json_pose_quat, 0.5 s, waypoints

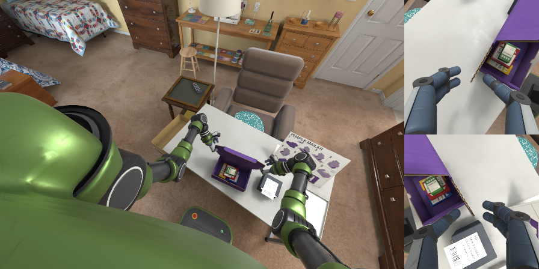R 560 -175 909, 28 41 -87, 89 -45 8, 40, tips 0 -29 146, 12 28 147, -12 28 147. L 562 154 909, 26 -42 -87, -90 -44 -6, 40, tips 0 29 146, 12 -28 147, -12 -28 146. Base. Camera 97 31 1784, 48 24 -84, 44 -90 0
{"right": {"position": [0.560, -0.175, 0.909], "rotation": [0.103, -0.817, -0.515, -0.238], "gripper": 0.040, "thumb": [0.000, -0.029, 0.146], "index": [0.012, 0.028, 0.147], "middle": [-0.012, 0.028, 0.147]}, "left": {"position": [0.562, 0.154, 0.909], "rotation": [0.112, 0.816, -0.517, 0.231], "gripper": 0.040, "thumb": [0.000, 0.029, 0.146], "index": [0.012, -0.028, 0.147], "middle": [-0.012, -0.028, 0.146]}, "base": [0.000, 0.000, 0.000]}

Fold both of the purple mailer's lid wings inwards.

{"right": {"position": [0.559, -0.160, 0.905], "rotation": [0.137, -0.818, -0.518, -0.208]}, "left": {"position": [0.560, 0.138, 0.905], "rotation": [0.136, 0.817, -0.520, 0.208]}}
